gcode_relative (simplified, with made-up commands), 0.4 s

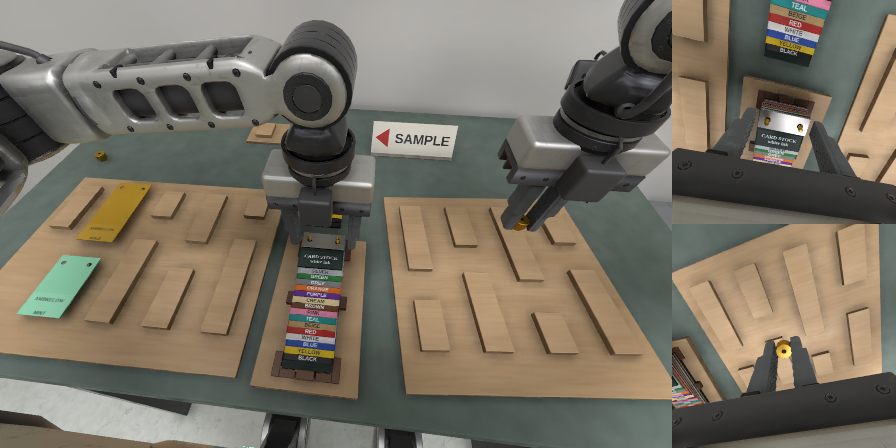R 360 -190 105, 0 0 -100, 0 -100 0, 17. L 340 49 60, -1 0 -100, 0 -100 0, 65. Base. Head 6 52. Camera 115 8 375, 62 7 -78, 11 -99 0

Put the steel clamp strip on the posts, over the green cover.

T1 G91 G1 X-2.6 Y46.6 Z-3.9 A0.0 B0.0 C0.0 S12.0
T2 G91 G1 X12.6 Y33.2 Z27.6 A0.0 B0.0 C0.0 S33.7
